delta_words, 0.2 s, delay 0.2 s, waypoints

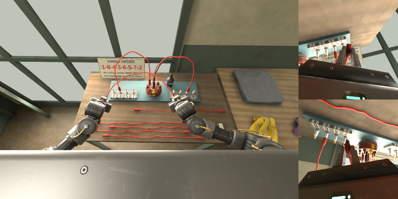R 164 675 390, -1 72 70, -88 32 -34, 16. L -280 691 388, -13 74 66, -90 -37 24, 16. Base. Head 0 60. Camera 818, 0 87 50, 100 0 0

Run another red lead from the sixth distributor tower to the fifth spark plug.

R left 62 up 17 away 83 tipaway 13 ccw 3 tipleft 21 close 16 L right 89 up 6 away 43 tipaway 15 ccw 2 tipright 21 close 16 B500500500
